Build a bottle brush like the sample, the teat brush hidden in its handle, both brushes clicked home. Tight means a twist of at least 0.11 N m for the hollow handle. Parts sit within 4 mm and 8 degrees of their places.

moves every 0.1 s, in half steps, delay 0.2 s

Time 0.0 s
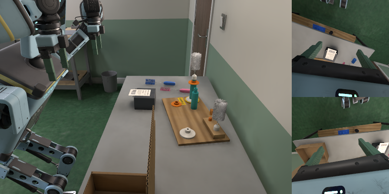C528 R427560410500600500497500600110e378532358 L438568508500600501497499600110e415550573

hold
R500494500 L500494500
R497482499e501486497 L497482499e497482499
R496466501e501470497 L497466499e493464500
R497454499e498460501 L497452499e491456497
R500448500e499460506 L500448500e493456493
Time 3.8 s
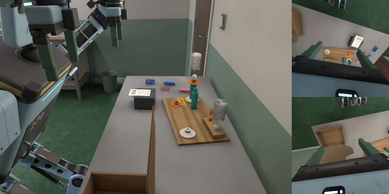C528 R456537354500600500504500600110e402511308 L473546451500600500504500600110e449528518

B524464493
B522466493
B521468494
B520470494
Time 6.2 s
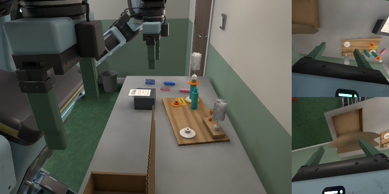C528 R476537308500600500509500600110e421511263 L508555410502600497521502598084e482534475

L570566542494536492500e500550536
L571568544493540490484e499552534
L573568542491546487500e498552533
L573566542493548486493
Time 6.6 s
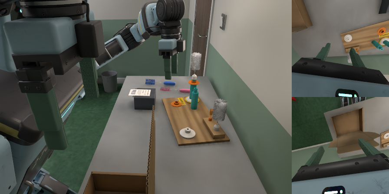C528 R476537308500600500509500600110e421512263 L524570419505599492546505589056e484546483

L570566542494542487500
L570568542495532489500
L571568544496524491500
L569568545497518492497
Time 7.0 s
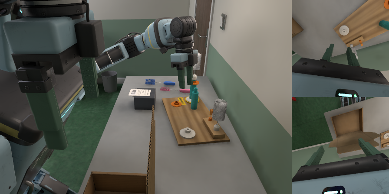C528 R476537308500600500509500600110e421512263 L541587429510598482574504567042e484560490

L569566545498514494500
L571566544498512494500e512524489
L570566542498510494500e516518484
Re500500500 L566562540499510496500
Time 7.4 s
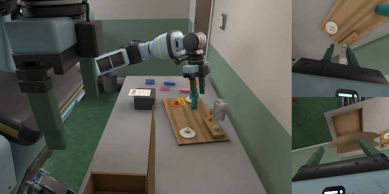C528 R476537308500600500509500600110e421512263 L557602439512597479582502558039e485567489

L554550533499508496500
L540536523
L520522511
L507504503502500499500
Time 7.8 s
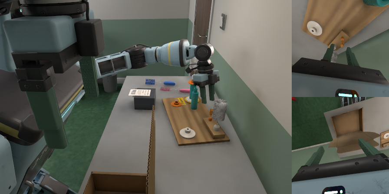C528 R476537308500600500509500600110e421512263 L569614447513597478585501553039e489571484

hold
hold
hold
hold
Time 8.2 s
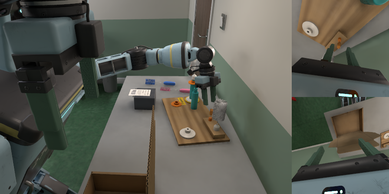C528 R476537308500600500509500600110e421512263 L570614447513597478585500553039e489571484

L502526492
L504554485499500498500
L508570483
L509568484
L505556487
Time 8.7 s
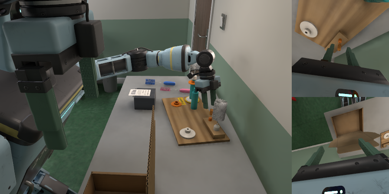C528 R476537308500600500509500600110e421512263 L570620445514597478585500553039e490574484

L504540492
L504520495
hold
L500500500
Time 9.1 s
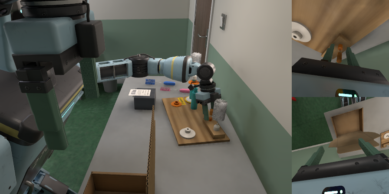C528 R476537308500600500509500600110e421512263 L572633442514597478585500553039e491580481

hold
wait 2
L500500500500500500462
hold
hold
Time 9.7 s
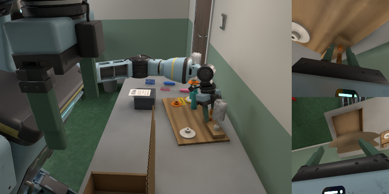C528 R476537308500600500509500600110e421512263 L572633442514596478585500553039e491580481

hold
hold
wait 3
L499474498
L492450496500502500500
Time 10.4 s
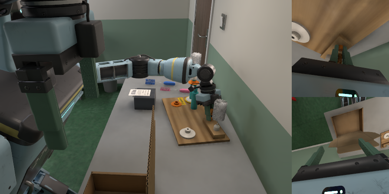C528 R476537308500600500509500600110e421512263 L572633442514596478585500553014e491580481

L460458484500508500500
L426482470501514502500
L414492459501524502500
L415494449499530503500e477498530
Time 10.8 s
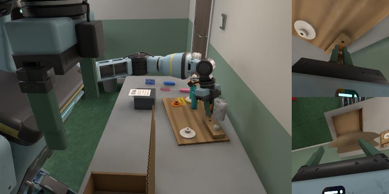C528 R476537308500600500509500600110e421512263 L568626441514596478586499550014e489578484

L419492442499528503500e483492521
L426492442499520503500
L450510459499512503500
L476524480
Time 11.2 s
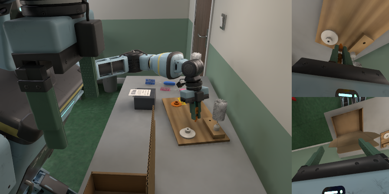C528 R476537308500600500509500600110e421511263 L550624430509597476594499533014e484577492

L491524494
hold
hold
hold
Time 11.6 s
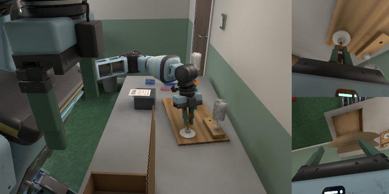C528 R476537308500600500509500600110e421511263 L542627425507597475596501528014e483579493

L500506500
L501512502
L500514500
L500512500
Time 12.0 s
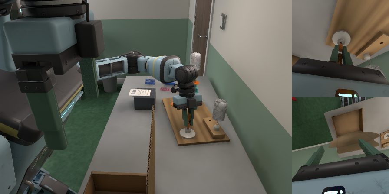C528 R476537308500600500509500600110e421511263 L542628425507597475596501528014e483579493

L500508500
hold
hold
hold
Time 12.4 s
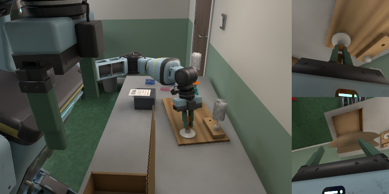C528 R476537308500600500509500600110e421511263 L542630425507597475596501528014e483580493

L500508500
L500518500
L500522500
L500526500
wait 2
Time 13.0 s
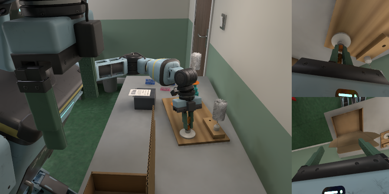C528 R475537308500600500509500600110e421511263 L542631425508596475596500528014e483581493

L500516500
L500508500
L500500500
L500494500
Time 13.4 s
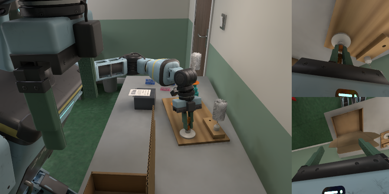C528 R475537308500600500509500600110e421511263 L542632425507596475596500528014e483581493

L500492500
hold
hold
hold
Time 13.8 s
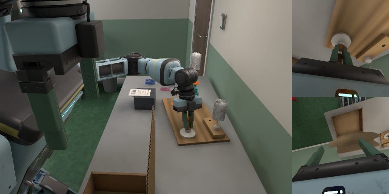C528 R476537308500600500509500600110e421511263 L542631425507597475596501528014e483581493

L500504500
L500508500500500500518
L500508500
hold
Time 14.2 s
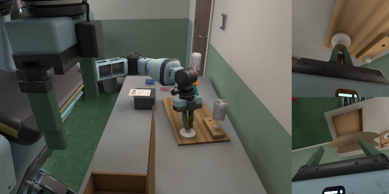C528 R476537308500600500509500600110e421511263 L542631425507597475596501528014e483581493

hold
hold
hold
L497472507e498484504
L496442515e494472509
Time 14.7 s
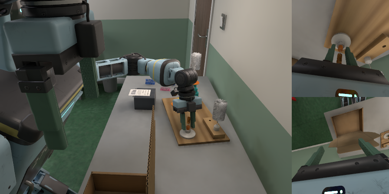C528 R476537308500600500509500600110e421511263 L542632425507597475596501528032e483581493

L496420527501492502500e489464515
L499418537501480504504e492464510
L512442553502454513500e491472508
L525472568504426519505
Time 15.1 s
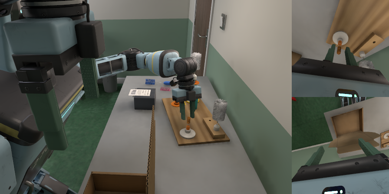C528 R476537308500600500509500600110e421512263 L542617431507597476594502535034e481574495

L531488578505414521500
L532484582506412520503
L533478587507412517500
L532474589506412515500e502478496
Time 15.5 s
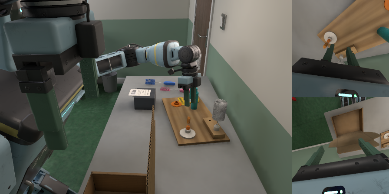C528 R476537308500600500509500600110e421511263 L548611447505598483555511583042e480571496

L531474588507412514500e506474491
L530476583509412513500e510480483
L528482573510412510500e515482480
L527488564510412508503
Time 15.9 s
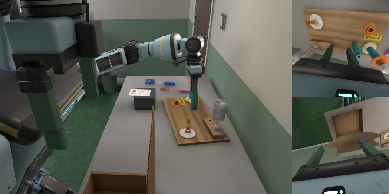C528 R476537308500600500509500600110e421511263 L555606464503599490499510599042e481567495

L524492556511414505500
L518496544509422506500
L510498525507452503500
L504500509
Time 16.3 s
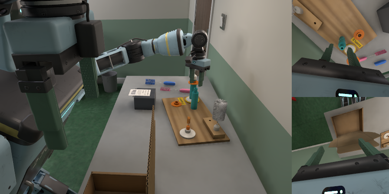C528 R476537308500600500509500600110e421511263 L560604478501600498437502578045e484564490

hold
hold
hold
hold
L500518500
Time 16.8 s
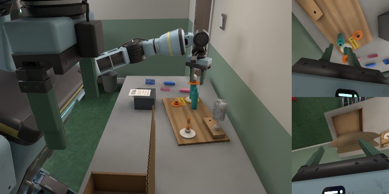C528 R476537308500600500509500600110e421511263 L561604480500600500427500569045e486564488

L500536500
L500542500
L500538500
L500534500
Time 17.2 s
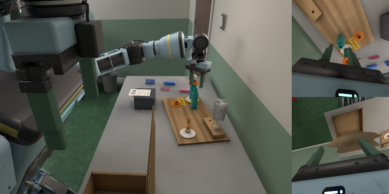C528 R476537308500600500509500600110e421511263 L561610480500600500427500569045e485567489

L500526500
L500516500e501500502
hold
hold
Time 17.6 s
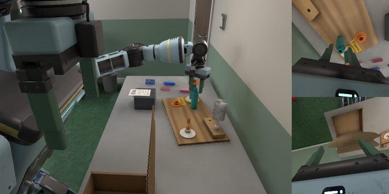C528 R476537308500600500509500600110e421512263 L561616480500600500427500569045e485569490

hold
L500500500498500501460
L500500500498500501460
L500500500500500500461
hold
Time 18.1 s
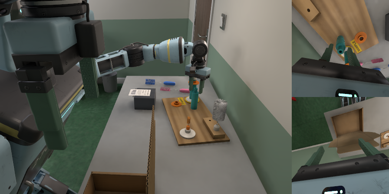C528 R476537308500600500509500600110e421512263 L561616480500600499427500569032e485569490

hold
hold
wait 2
L497474492500496500500
L494450480500488500500
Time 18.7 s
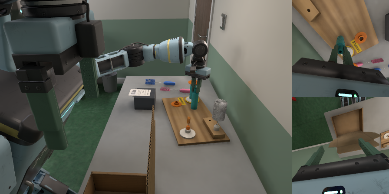C528 R476537308500600500509500600110e421512263 L561616480500600500427500569016e485569490

L483444451500470500500
L471454423500452500500
L466458412500444500500e498480501
L468460411498442501500e503476493
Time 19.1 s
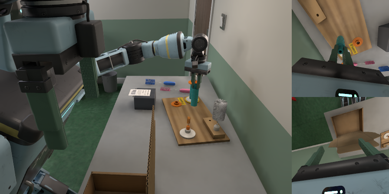C528 R476537308500600500509500600110e421512263 L559606472500600500417500556016e484566490

L469458409499440503500
L470458407499438503500
L472462405500442500500
L473462407500446500500e515476468
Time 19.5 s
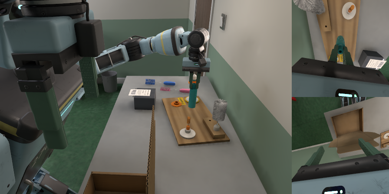C528 R476537308500600500509500600110e421511263 L550596450500600500400500508016e485560488

L472462410498450501500e511462466
L473468414498454501500e508458466
L480492439500466500500
L488518465500480500500
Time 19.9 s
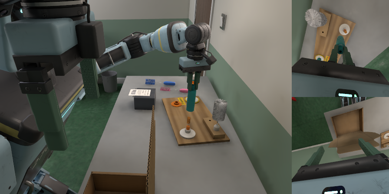C528 R476537308500600500509500600110e421512263 L545589432500600500403500475016e488556482

L495518486
hold
hold
hold
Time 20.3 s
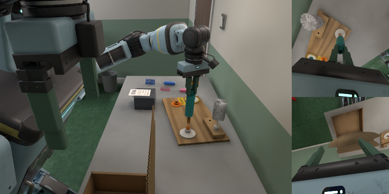C528 R476537309500600500509500600110e421512263 L542591425500600500407500462016e489553479

L504526502
L507554503
L504566502
L501562502
L500550500
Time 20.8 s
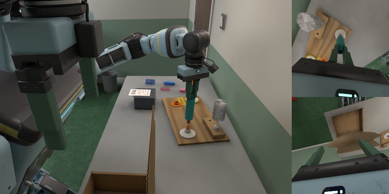C528 R476537308500600500509500600110e421512263 L543598425500600500407500463016e489558480

L500536500e499510506
L500518500
L500504500
hold
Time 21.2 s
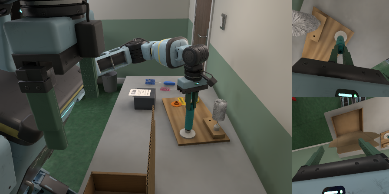C528 R476537308500600500509500600110e421511263 L543608426500600500407500463016e489561482

hold
L497500499
hold
hold
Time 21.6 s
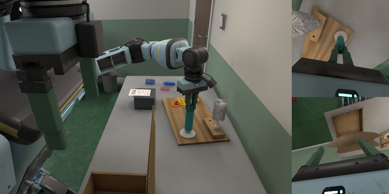C528 R476537308500600500509500600110e421511263 L543608426500600500407500463016e489561482

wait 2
L500504500
L500508500
L500510500
L498510501
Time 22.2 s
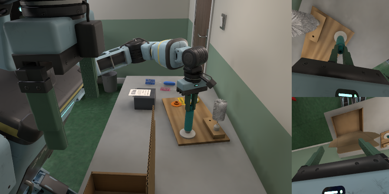C528 R476537308500600500509500600110e421511263 L543609426500600500407500463016e489562482

hold
hold
hold
L500508500501548502500
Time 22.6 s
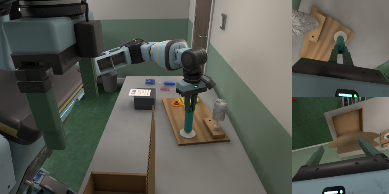C528 R476537308500600500509500600110e421511263 L543610426501600499407501462016e489562482

L500510500501598502500
L501510502501616502500e500508500
L501510502500618500500e502502499
L501510502500618500500e503506498
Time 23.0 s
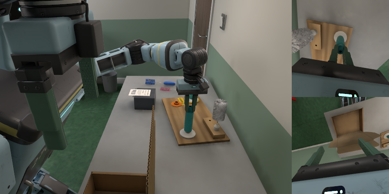C528 R476537308500600500509500600110e421511263 L542610425500600500400501508016e489563482

L501510502500618500500e503506498
L503510501502620499500
L503510501502620499500
L503510501500618500500
